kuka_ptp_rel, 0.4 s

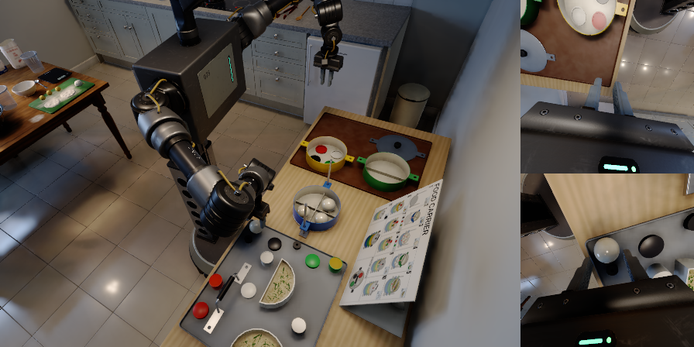R joints 82 32 -124 128 -62 -28 -80, 339 -233 67, 0 0 -100, 99 -16 0, 56. L joints 124 60 -123 128 -78 11 -125, 403 394 293, 0 0 -100, -99 15 0, 22. Torso joints 881. Base. Camera 669 -748 1013, -32 58 -75, 91 42 -7

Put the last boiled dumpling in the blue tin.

R: PTP_REL {A1 -1.76, A2 0.14, A3 -0.17, A4 -1.73, A5 1.00, A6 -0.99, A7 -1.94}
R: GRIP(61.9)
L: PTP_REL {A1 0.01, A2 -0.07, A3 0.02, A4 -0.01, A5 0.00, A6 0.04, A7 0.05}
